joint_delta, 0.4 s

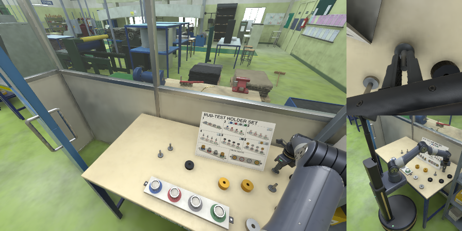R joints 22 67 47 0 67 -66, 633 -234 51, 0 1 -100, 69 -72 -1, 11. Torso joints 534. Base. Camera 23 184 753, 74 29 -61, 37 -93 0

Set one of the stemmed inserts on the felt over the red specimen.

R453381690501429612496 B500500500
